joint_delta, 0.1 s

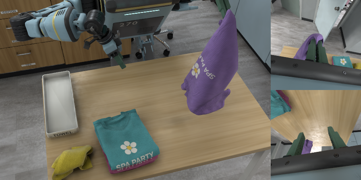R joints 138 58 -83 125 108 -75 -21, 439 -158 992, 16 42 -89, -99 3 -16, 60. L joints 154 35 -74 98 -117 89 59, 601 167 1277, 91 -1 -42, -1 -100 0, 4. Torso joints 318. Base. Camera 1325 -327 1828, -64 17 -75, 24 97 1

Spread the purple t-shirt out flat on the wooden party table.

L500500500500499500500498 B500500500
